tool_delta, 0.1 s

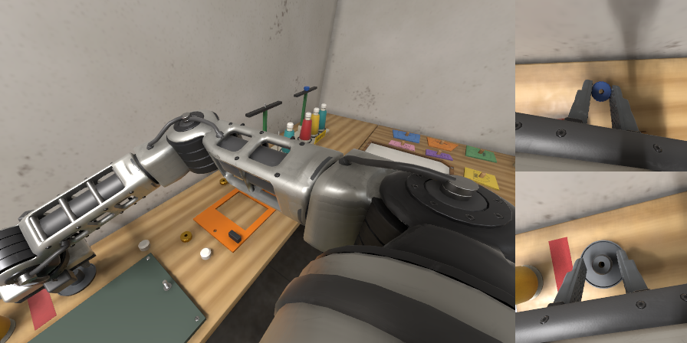R -405 425 215, -38 87 32, 64 0 77, 42. L -695 414 -91, -27 88 38, 81 0 58, 25. Base. Head -52 36. Camera 1241, 0 59 81, 100 0 0

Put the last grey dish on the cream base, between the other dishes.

R495500509 L500500500500500500476 B500500500
